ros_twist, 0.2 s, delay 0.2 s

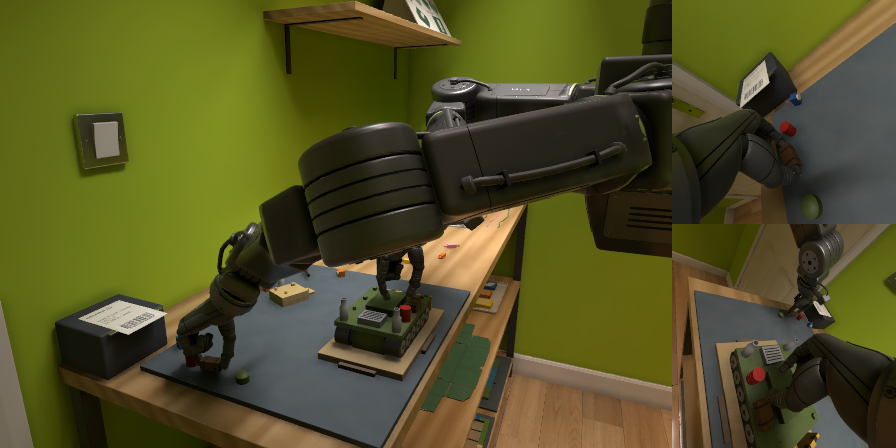R 377 96 101, 0 0 -100, 78 63 0, 15, tips 13 20 104, 13 59 105, 5 37 60, -8 34 54, -18 33 48. L 595 297 32, -1 0 -100, -98 -18 0, 15, tips 13 -20 104, 12 -59 105, 6 -36 57, -8 -34 52, -17 -33 47. Base. Camera 142 760 411, 44 -85 -27, -89 -46 -2

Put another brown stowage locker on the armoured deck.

right_twist: {linear: {x: 0.171, y: -0.178, z: -0.001}, angular: {x: 0.02, y: 0.01, z: -1.09}}
right_gripper: {position: 0.015}
right_thumb: {thumb_x: 0.000, thumb_y: 0.000, thumb_z: 0.000}
right_index: {index_x: 0.000, index_y: 0.000, index_z: 0.000}
right_middle: {middle_x: 0.000, middle_y: 0.000, middle_z: 0.000}
right_ring: {ring_x: 0.000, ring_y: 0.000, ring_z: 0.005}
right_little: {little_x: 0.000, little_y: 0.000, little_z: 0.000}
left_twist: {linear: {x: -0.139, y: -0.218, z: 0.112}, angular: {x: -0.01, y: -0.01, z: -1.65}}
left_gripper: {position: 0.000}
left_thumb: {thumb_x: 0.000, thumb_y: 0.000, thumb_z: 0.000}
left_index: {index_x: 0.000, index_y: 0.000, index_z: 0.000}
left_middle: {middle_x: 0.000, middle_y: 0.000, middle_z: 0.000}
left_ring: {ring_x: 0.000, ring_y: 0.000, ring_z: -0.007}
left_little: {little_x: -0.001, little_y: -0.005, little_z: -0.006}
cmd_vel: {linear: {x: 0.000, y: 0.000}, angular: {z: 0.00}}
